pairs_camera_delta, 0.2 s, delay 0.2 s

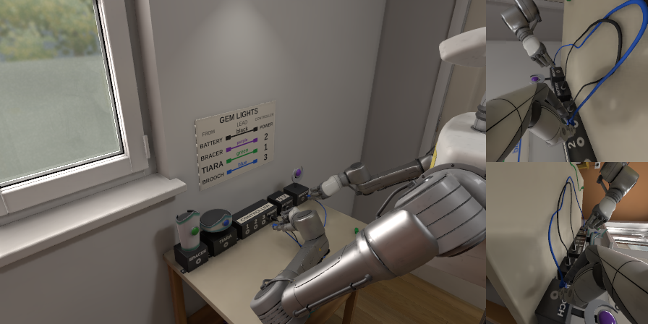R 309 157 1398, -59 32 74, -67 31 -67, 2, tips 16 38 134, 17 61 136, 7 49 68, -11 47 60. L 134 244 1185, -68 36 64, -53 35 -77, 0, tips 17 -39 134, 17 -61 136, 7 -49 67, -11 -47 60. Base. Camera 777, -1 -91 -41

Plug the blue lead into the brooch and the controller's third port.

R: position x=+0 y=+0 z=+0 grip=-2 thumb thumb_x=+2 thumb_y=+16 thumb_z=-5 index index_x=+3 index_y=-17 index_z=-6 middle middle_x=+0 middle_y=+0 middle_z=+0 ring ring_x=+0 ring_y=+0 ring_z=+0 | L: position x=-9 y=-8 z=+34 rotation rx=+0.0 ry=+13.5 rz=+5.9 grip=-1 thumb thumb_x=+5 thumb_y=-33 thumb_z=-16 index index_x=+7 index_y=+34 index_z=-18 middle middle_x=+0 middle_y=+0 middle_z=+1 ring ring_x=+0 ring_y=+0 ring_z=+0 | base forward=+0 left=+0 turn_left=+0.0
